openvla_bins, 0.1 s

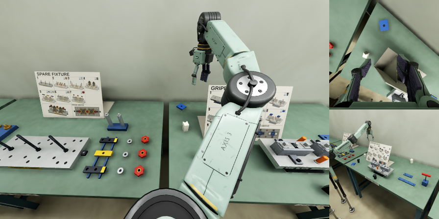R 189 -162 599, 4 79 61, 83 -36 42, 67. Base. Head 1 41. Camera 538, 0 -76 -65

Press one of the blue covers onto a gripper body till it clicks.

123 137 145 129 125 127 142 128 128 128 128 128
